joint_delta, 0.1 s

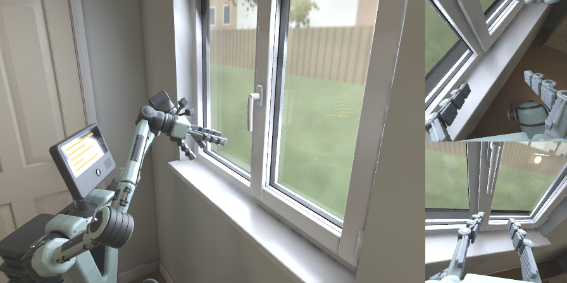R joints 124 10 -57 87 -114 87 51, 535 122 1364, 83 45 -34, 48 -88 0, 56. L joints 167 49 -108 102 -63 97 -129, 438 216 1266, 61 0 -79, 0 -100 0, 116. Torso joints 284. Camera 762 -812 1686, -24 91 -33, 97 25 0

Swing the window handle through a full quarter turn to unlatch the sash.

R518427483364499471447500 L500500500499500500499500
